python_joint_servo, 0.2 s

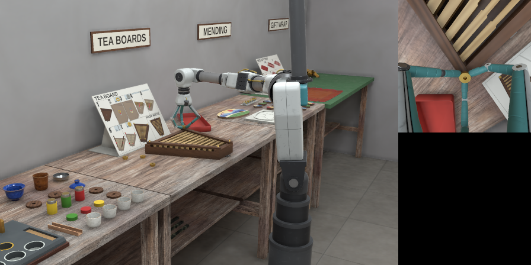R joints 79 62 -65 39 -104 91 160, 588 -656 34, 0 0 -100, 100 -9 0, 18, tips 0 -15 166, 14 8 167, -13 8 166. Torso joints 286. Base. Camera -27 1684 687, 21 -94 -26, -97 -22 1
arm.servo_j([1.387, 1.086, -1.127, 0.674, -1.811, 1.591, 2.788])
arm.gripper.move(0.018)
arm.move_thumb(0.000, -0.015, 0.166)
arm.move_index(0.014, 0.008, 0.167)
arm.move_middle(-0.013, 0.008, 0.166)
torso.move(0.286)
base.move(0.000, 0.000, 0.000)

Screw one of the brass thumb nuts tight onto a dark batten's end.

arm.servo_j([1.390, 1.082, -1.125, 0.669, -1.815, 1.596, 2.868])
arm.gripper.move(0.004)
arm.move_thumb(0.000, -0.010, 0.163)
arm.move_index(0.006, 0.002, 0.162)
arm.move_middle(-0.005, 0.004, 0.162)
